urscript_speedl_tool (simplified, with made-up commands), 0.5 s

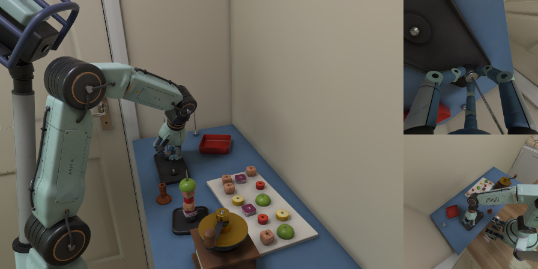R -149 571 1029, -28 89 36, -55 -45 71, 22, tips 0 -20 146, 17 9 147, -16 10 146. Base. Camera 605, -2 44 90, 100 5 0

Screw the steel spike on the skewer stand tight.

speedl(in_tool([0.004, -0.001, 0.001, 0.00, -0.74, 1.46]), a=5)
rq_move(242)
set_thumb([0.000, 0.005, -0.002])
set_index([-0.003, -0.001, -0.002])
set_middle([0.004, -0.003, -0.004])
set_base([0.000, 0.000, 0.000])
